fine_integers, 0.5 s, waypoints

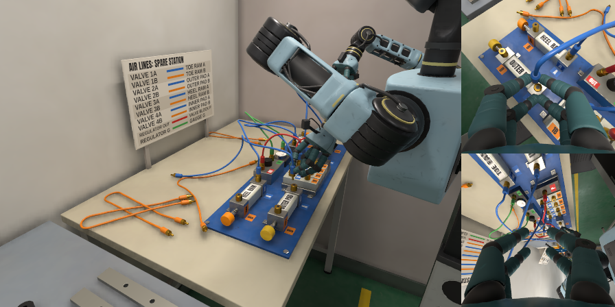R 395 -231 289, 11 64 -76, -98 17 0, 26, tips 18 -21 131, 19 21 131, -19 21 131, -19 -21 131. L 302 95 121, 31 53 -79, 87 -50 0, 8, tips 18 7 131, 19 -16 131, -19 -5 130, -19 5 130. Base. Camera -84 741 495, 66 -64 -40, -70 -71 -2
39451,-23137,28873,-16316,19459,5992,2588,1821,-2090,13120,1857,2118,13116,-1857,2076,13088,-1857,-2090,13130,30214,9479,12126,-23379,-13523,-8012,751,1801,748,13092,1857,-1623,13118,-1857,-505,12991,-1857,510,12966,0,0,0

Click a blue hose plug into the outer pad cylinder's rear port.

39448,-23159,28871,-16322,19457,5974,2640,1818,-2087,13123,1857,2117,13111,-1857,2025,13081,-1857,-2111,13136,30019,8331,10517,-23042,-13626,-9121,19,1798,-879,12256,1957,1080,11815,-1857,1590,11725,-1857,-1543,11734,-7,0,0
